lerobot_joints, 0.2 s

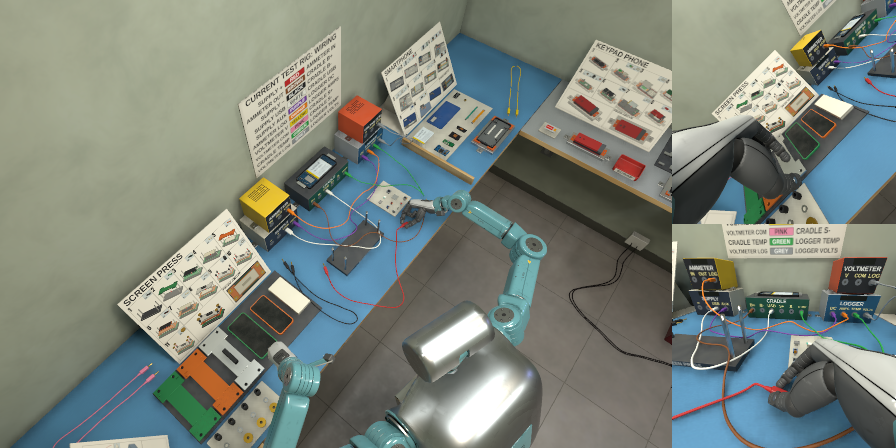R joints 84 72 -60 85 -70 49 -164, 649 -364 16, 3 64 -77, 100 -4 0, 2, tips 16 35 124, 16 59 126, 7 45 63. L joints 152 72 -83 123 -84 99 -125, 470 309 224, 0 -3 -100, -100 -7 0, 11, tips 15 -28 124, 15 -65 126, 6 -43 74. Torso joints 90. Base. Camera 117 424 1474, 41 -34 -85, -65 -76 -1
{"right_j1.pos": 83.7, "right_j2.pos": 71.6, "right_j3.pos": -59.6, "right_j4.pos": 84.7, "right_j5.pos": -69.6, "right_j6.pos": 48.5, "right_j7.pos": -163.6, "right_grip.pos": 2, "right_thumb_x.pos": 16.4, "right_thumb_y.pos": 35.3, "right_thumb_z.pos": 124.3, "right_index_x.pos": 15.7, "right_index_y.pos": 59.0, "right_index_z.pos": 125.5, "right_middle_x.pos": 6.9, "right_middle_y.pos": 45.1, "right_middle_z.pos": 62.7, "left_j1.pos": 152.2, "left_j2.pos": 72.4, "left_j3.pos": -83.1, "left_j4.pos": 122.7, "left_j5.pos": -83.7, "left_j6.pos": 99.0, "left_j7.pos": -125.0, "left_grip.pos": 12, "left_thumb_x.pos": 15.4, "left_thumb_y.pos": -28.2, "left_thumb_z.pos": 124.3, "left_index_x.pos": 15.2, "left_index_y.pos": -65.3, "left_index_z.pos": 125.9, "left_middle_x.pos": 6.2, "left_middle_y.pos": -43.3, "left_middle_z.pos": 74.1, "t1.pos": 90.5, "forward.pos": 0.0, "left.pos": 0.0, "turn_left.pos": 0.0}

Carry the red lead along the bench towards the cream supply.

{"right_j1.pos": 83.7, "right_j2.pos": 71.6, "right_j3.pos": -59.6, "right_j4.pos": 84.7, "right_j5.pos": -69.6, "right_j6.pos": 48.5, "right_j7.pos": -163.6, "right_grip.pos": 5, "right_thumb_x.pos": 16.4, "right_thumb_y.pos": 32.8, "right_thumb_z.pos": 124.3, "right_index_x.pos": 15.7, "right_index_y.pos": 61.0, "right_index_z.pos": 125.5, "right_middle_x.pos": 6.8, "right_middle_y.pos": 44.9, "right_middle_z.pos": 63.2, "left_j1.pos": 152.2, "left_j2.pos": 72.4, "left_j3.pos": -83.1, "left_j4.pos": 122.7, "left_j5.pos": -83.7, "left_j6.pos": 99.0, "left_j7.pos": -125.0, "left_grip.pos": 12, "left_thumb_x.pos": 15.6, "left_thumb_y.pos": -28.0, "left_thumb_z.pos": 124.1, "left_index_x.pos": 15.1, "left_index_y.pos": -65.8, "left_index_z.pos": 125.5, "left_middle_x.pos": 6.0, "left_middle_y.pos": -43.5, "left_middle_z.pos": 73.9, "t1.pos": 90.5, "forward.pos": 0.0, "left.pos": -0.1, "turn_left.pos": 0.0}
